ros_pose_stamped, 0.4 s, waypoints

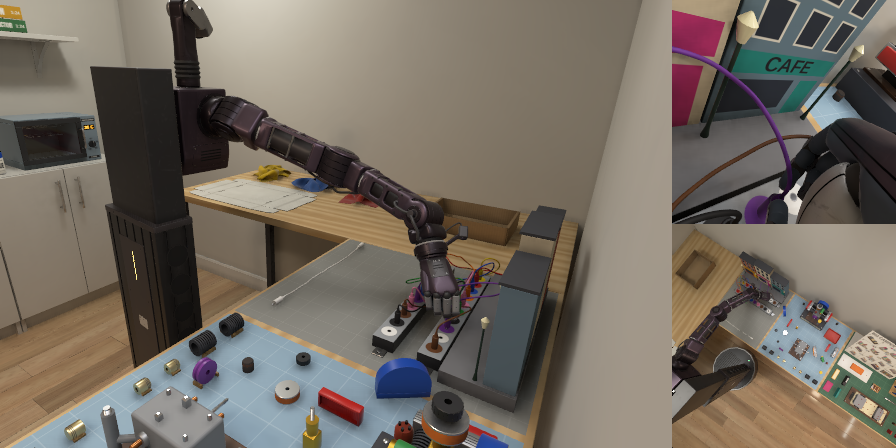R 61 -801 55, 12 -13 -98, -75 -66 0, 3, tips 15 28 90, 15 51 92, 6 36 62, -8 34 55, -18 33 50. Base. Camera -612 -1045 490, 74 58 -35, 63 -78 3
pose: {position: {x: 0.0614, y: -0.8007, z: 0.0548}, orientation: {x: 0.907, y: -0.412, z: 0.081, w: 0.035}}
gripper: {position: 0.0031}
thumb: {thumb_x: 0.0149, thumb_y: 0.0276, thumb_z: 0.0904}
index: {index_x: 0.0153, index_y: 0.0507, index_z: 0.0921}
middle: {middle_x: 0.0056, middle_y: 0.0360, middle_z: 0.0621}
ring: {ring_x: -0.0080, ring_y: 0.0338, ring_z: 0.0553}
little: {little_x: -0.0182, little_y: 0.0329, little_z: 0.0496}
base: {forward: 0.0000, left: 0.0000, turn_left: 0.000}

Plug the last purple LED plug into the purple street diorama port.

pose: {position: {x: 0.0635, y: -0.8008, z: 0.0546}, orientation: {x: 0.907, y: -0.411, z: 0.082, w: 0.036}}
gripper: {position: 0.0000}
thumb: {thumb_x: 0.0139, thumb_y: 0.0309, thumb_z: 0.0904}
index: {index_x: 0.0158, index_y: 0.0432, index_z: 0.0911}
middle: {middle_x: 0.0056, middle_y: 0.0363, middle_z: 0.0618}
ring: {ring_x: -0.0081, ring_y: 0.0343, ring_z: 0.0551}
little: {little_x: -0.0173, little_y: 0.0323, little_z: 0.0497}
base: {forward: -0.0004, left: 0.0000, turn_left: 0.000}
